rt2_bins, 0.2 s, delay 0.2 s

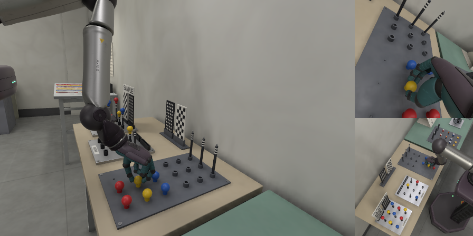R 477 -56 858, 0 0 -100, 98 -19 0, 19, tips 15 29 124, 25 62 125, 6 64 125, -10 41 58, -21 39 53. Base. Camera 369 -553 1208, 40 87 -27, 91 -40 8

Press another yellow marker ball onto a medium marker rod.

0 125 148 150 128 128 128 243 128 128 128 128 128 128 128 128 128 127 129 128 128 128 128 128 128 128
